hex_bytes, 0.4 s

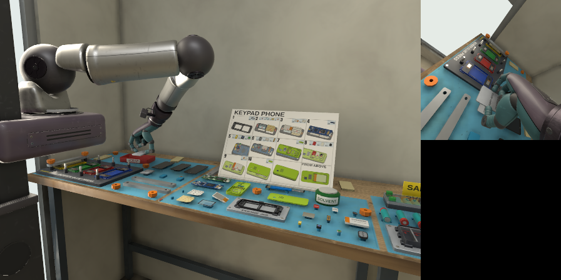R -264 237 1023, 0 100 0, -90 0 43, 23, tips 17 21 106, 17 73 108, 6 45 63, -10 43 56, -22 42 51. Base. Camera 1130, 0 17 99, 100 -2 0

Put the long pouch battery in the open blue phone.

9ADB9294F800800800EB1800800800800800800800800800800800800800800800800800800
